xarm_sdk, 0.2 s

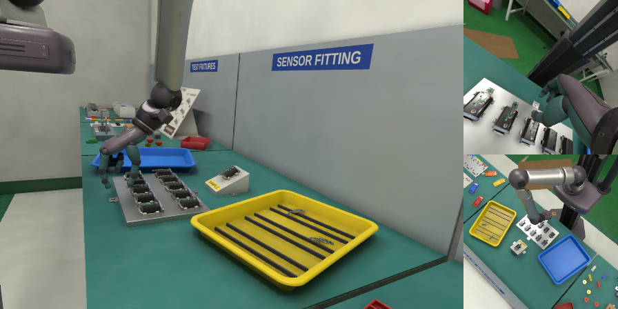R 240 -74 852, 0 -1 -100, -100 1 0, 20, tips 15 22 124, 15 72 126, 6 43 74, -10 40 66, -21 39 60. Base. Camera 161 -777 1096, 46 86 -23, 89 -46 7
arm.set_servo_cartesian([239.8, -73.9, 852.2, 179.8, -0.7, -90.3])
arm.set_gripper_position(178)
arm.move_thumb(15.1, 22.4, 124.3)
arm.move_index(14.8, 71.6, 125.8)
arm.move_middle(6.2, 43.5, 74.2)
arm.move_ring(-9.8, 40.3, 66.1)
arm.move_little(-21.5, 39.3, 59.7)
base.move(0.0, 0.0, 0.0)

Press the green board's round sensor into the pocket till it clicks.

arm.set_servo_cartesian([258.3, -63.6, 857.9, 180.7, -6.0, -93.4])
arm.move_thumb(14.8, 21.8, 124.3)
arm.move_index(14.6, 71.2, 125.8)
arm.move_middle(6.1, 43.8, 74.0)
arm.move_ring(-9.8, 40.4, 66.5)
arm.move_little(-21.3, 39.3, 59.8)
base.move(-0.1, 0.1, 0.0)
